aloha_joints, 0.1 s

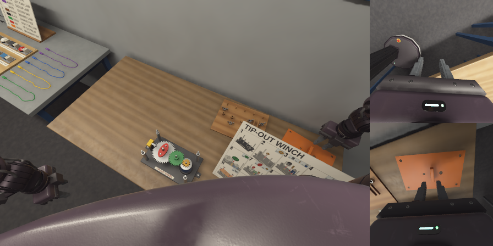R joints 84 90 -124 73 -51 11 126, 285 -644 952, 0 1 -100, -77 -64 0, 26. L joints 93 92 -131 114 -54 -14 -145, 286 417 961, 0 0 -100, 95 32 0, 41. Torso joints 920. Base. Head -10 60. Camera 118 -13 1614, 49 -9 -87, -17 -98 0
[1.629, 1.611, -2.289, 1.989, -0.950, -0.251, -2.522, 0.38, 1.463, 1.574, -2.169, 1.269, -0.887, 0.200, 2.208, 0.23, 0.920, 0.000, 0.000, 0.000, -0.174, 1.047]

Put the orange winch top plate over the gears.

[1.628, 1.610, -2.290, 1.988, -0.949, -0.251, -2.522, 0.38, 1.423, 1.550, -2.195, 1.245, -0.823, 0.223, 2.233, 0.23, 0.920, 0.000, 0.000, 0.000, -0.174, 1.047]
